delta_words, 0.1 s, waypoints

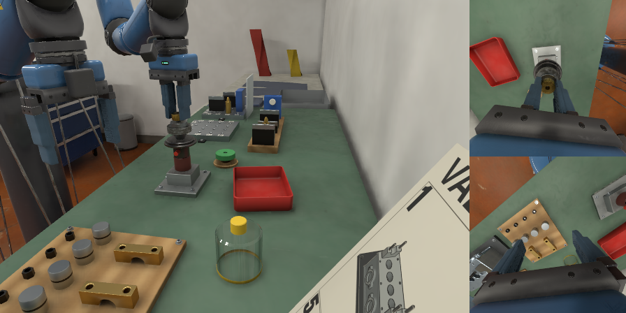R -241 159 448, 3 100 -2, 57 0 82, 94. L -128 164 654, 0 100 0, -89 0 46, 27. Camera 340, -1 38 92, 100 2 0

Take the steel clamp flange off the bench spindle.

R right 0 tipaway 0 L up 2 ccw 29 close 10
